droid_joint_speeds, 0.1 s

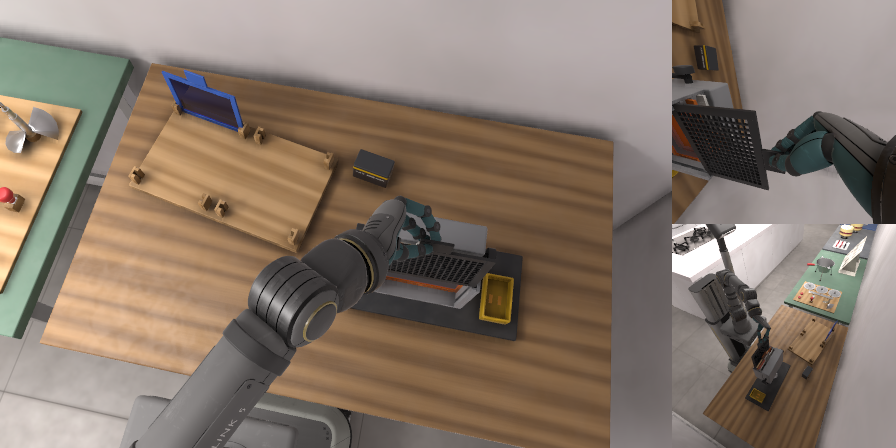R joints 32 -18 6 102 -16 37 -34, 420 -229 350, 10 -71 -69, 99 3 11, 0, tips 14 32 105, 18 43 106, 4 44 106. Torso joints 510. Base. Camera 208 -163 923, 35 7 -94, 20 -98 0

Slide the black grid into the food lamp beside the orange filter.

[0.33, -0.12, 0.09, 0.27, 0.68, -0.29, -0.58, 1.00, 0.000, 0.000, 0.000, 0.000, 0.000, 0.000, 0.000, 0.000, 0.000, 0.000, 0.000, 0.000, 0.00]
